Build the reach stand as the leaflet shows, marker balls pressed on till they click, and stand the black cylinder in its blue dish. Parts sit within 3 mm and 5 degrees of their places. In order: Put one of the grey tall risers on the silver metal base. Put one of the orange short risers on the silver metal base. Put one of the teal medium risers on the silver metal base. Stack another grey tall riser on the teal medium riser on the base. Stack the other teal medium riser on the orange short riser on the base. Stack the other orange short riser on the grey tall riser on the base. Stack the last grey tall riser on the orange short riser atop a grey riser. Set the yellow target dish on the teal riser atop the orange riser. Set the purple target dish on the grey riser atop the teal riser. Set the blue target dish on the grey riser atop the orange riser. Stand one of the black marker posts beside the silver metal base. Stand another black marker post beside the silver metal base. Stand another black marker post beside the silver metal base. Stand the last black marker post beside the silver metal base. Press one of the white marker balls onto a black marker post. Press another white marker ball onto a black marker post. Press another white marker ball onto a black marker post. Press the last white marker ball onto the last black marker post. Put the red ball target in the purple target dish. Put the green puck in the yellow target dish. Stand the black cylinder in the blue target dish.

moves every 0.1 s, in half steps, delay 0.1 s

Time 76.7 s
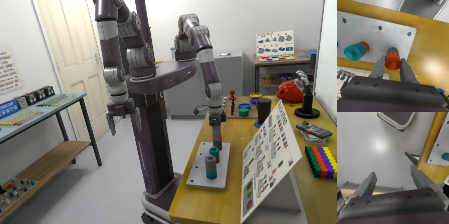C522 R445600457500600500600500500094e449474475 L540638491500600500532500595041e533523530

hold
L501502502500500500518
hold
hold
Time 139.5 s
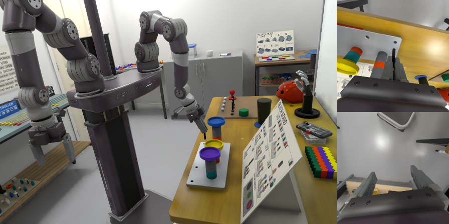C522 R391600416500600500600500500094e396474434 L526635502538592489531499595009e505512511

L456498403
L459498401
L464498399
L466496397
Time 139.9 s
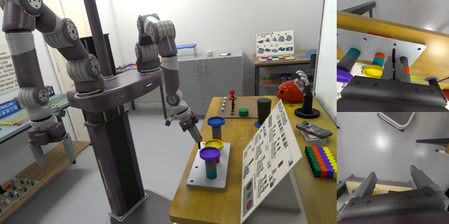C522 R391600416500600500600500500094e396474434 L517634480538592489532499595009e492512497

L467496400
L467496400
L467496400
L467496400498500501500
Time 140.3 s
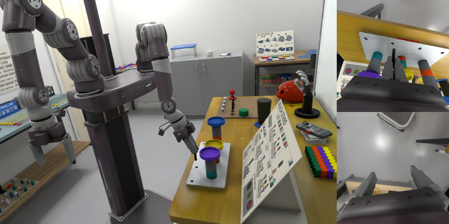C522 R391600416500600500600500500094e396474434 L510634458538592489532499595009e484514486

L471500409
L477510427
L483516450498502501500
L492518475
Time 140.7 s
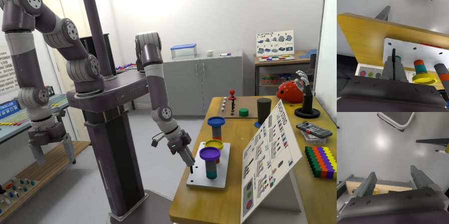C522 R391600416500600500600500500094e396474434 L504636439537592489532499595009e478520479

L498512491
hold
hold
hold
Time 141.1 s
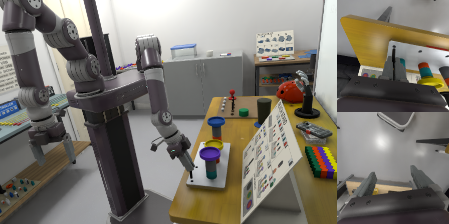C522 R392599416500600500600500500094e396474434 L503638437537592488532500595009e477524478

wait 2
L501500504
hold
L501498504
hold
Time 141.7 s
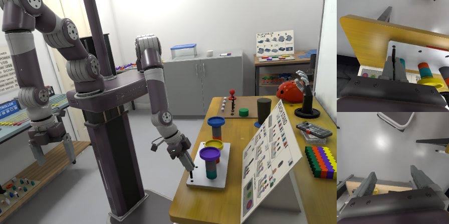C522 R391600416500600500600500500094e396474434 L503638437537592488532500595009e478524478

hold
L499510502
L500520500
L500520500
L499518502
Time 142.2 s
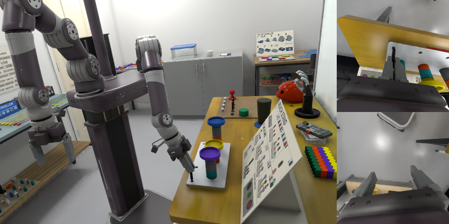C522 R391600416500600500600500500094e396474434 L503641437537592488532500595009e478527478

L499516502
L499514502
L499506502
hold
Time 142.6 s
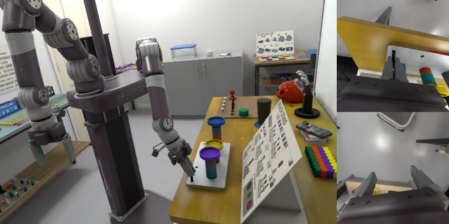C522 R391600416500600500600500500094e396474434 L503645437537592488532500595009e478530478

hold
L499502504500500500523
hold
hold
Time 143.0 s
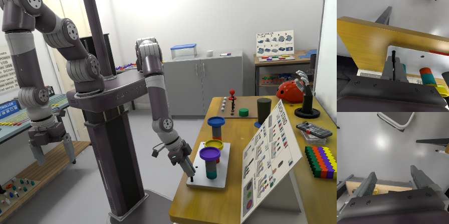C522 R391600416500600500600500500094e396474434 L503645437537592488532500595020e478531478

hold
hold
hold
L499476502
L497450503
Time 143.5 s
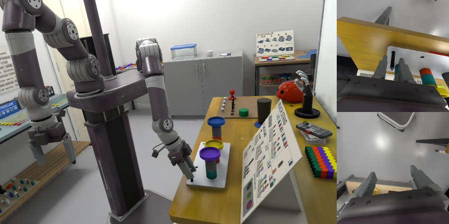C522 R391600416500600500600500500094e396474434 L503645437537592488532500595032e478531478

L495424509
L495406517
L502400532
L508404546
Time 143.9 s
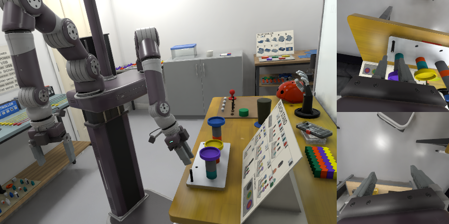C522 R391600416500600500600500500094e396474434 L502627439537592487532500595032e477516480

L517420565
L525440584
L532462596
L536482603
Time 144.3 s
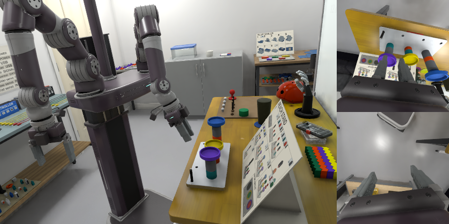C522 R391600416500600500600500500094e396474434 L506611453537592487533501595032e479496489

L535498605
L537508606
L537512606
L537514606
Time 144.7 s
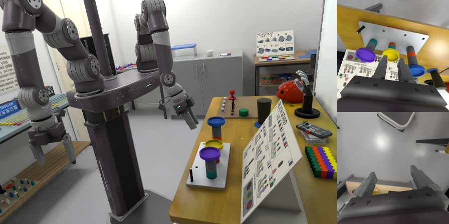C522 R391600416500600500600500500094e396474434 L514611475536592487532501595032e486490499

L540512604
L543512601
L547512600
L550512599
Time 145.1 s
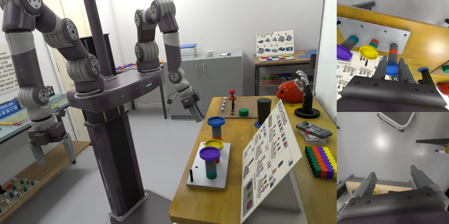C522 R391599416500600500600500500094e396474434 L523614497536592487532501595032e495491512

L553512595
L557512595
Re498500499 L559512595e548514575
L559510595
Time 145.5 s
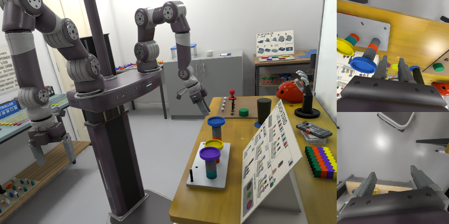C522 R391600416500600500600500500094e396474434 L535617518536593487533501595032e507494527

L557510595
L557512593503498497500
L559512593
L559510593
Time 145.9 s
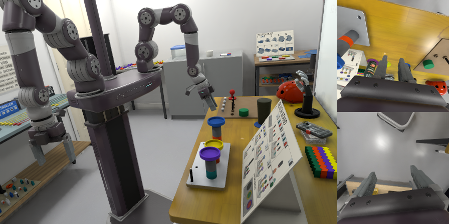C522 R392599417500600500600500500094e396474434 L548619537536592487532501595032e517497545

L559510593
L559510595
L559510593
L557510593
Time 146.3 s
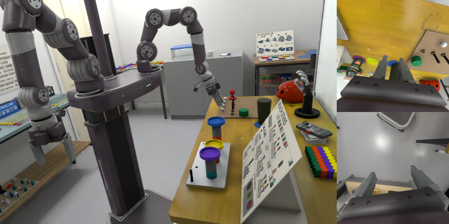C522 R392599417500600500600500500094e396474434 L560622557537592487532501595032e524500562

L557510593
L559510593
L559510593
L559510593
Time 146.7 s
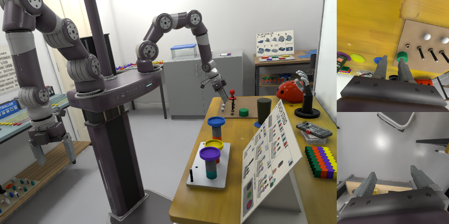C522 R392599417500600500600500500094e396474434 L573625577537592487532501595032e531504577

L556510590
L552510583
L542512566
L530514548
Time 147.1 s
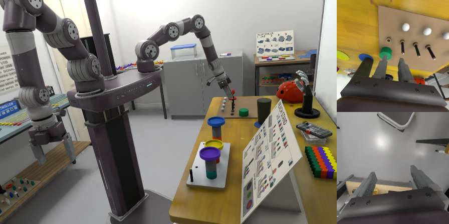C522 R392599417500600500600500500094e396474434 L585628595537592487532501595032e536510589

L519512528
L509508513
L503504505
hold
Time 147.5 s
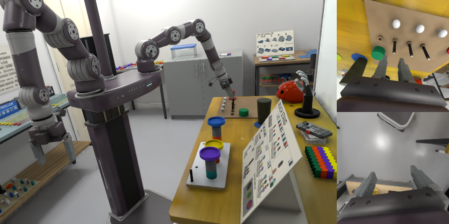C522 R392599417500600500600500500094e396474434 L588631600537592487532500595032e537516593

hold
hold
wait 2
L499498498
hold
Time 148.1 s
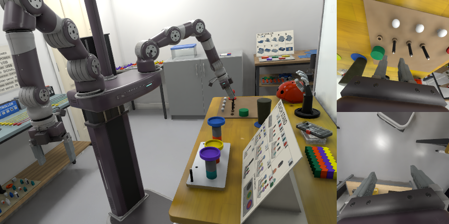C522 R392599417500600500600500500094e396474434 L588631601537592488532500595032e537516593

hold
hold
L500518500
L500536500
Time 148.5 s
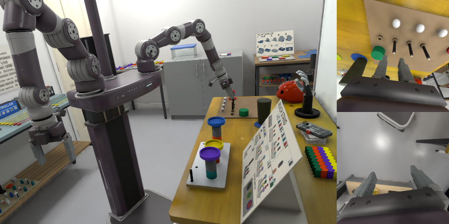C522 R392599417500600500600500500094e396474434 L588631600537592488532500595032e537516593

L501546498
L500548500
L498538499
L498524499
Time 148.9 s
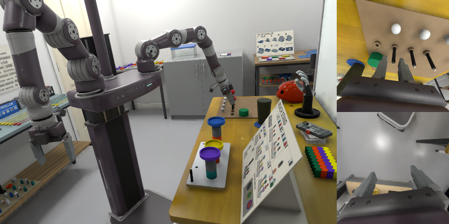C522 R392599417500600500600500500094e396474434 L588642600537592487532500595032e538525593

L499510502
hold
hold
hold
L500498500500500500468
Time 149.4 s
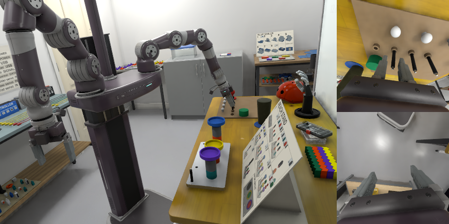C522 R392599417500600500600500500094e396474434 L588644600537592488532500595032e539529593

hold
hold
hold
L498486499
